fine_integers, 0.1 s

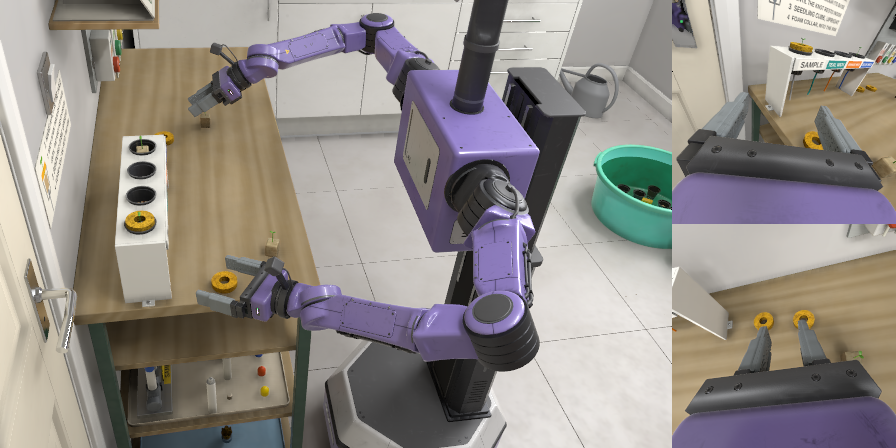R 590 -416 128, 82 1 -57, 1 -100 0, 39. L 555 202 108, 84 -53 -11, -53 -85 0, 94. Base. Camera 556 1084 961, -18 -76 -63, -98 17 8
58992,-41644,12839,-27792,-70,-14550,3947,55472,20250,10801,20156,-5845,18094,9400,0,0,0

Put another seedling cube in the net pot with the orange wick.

57185,-47652,10733,-27968,239,-14421,3947,55481,20250,10789,20156,-5837,18100,9400,-14,0,3
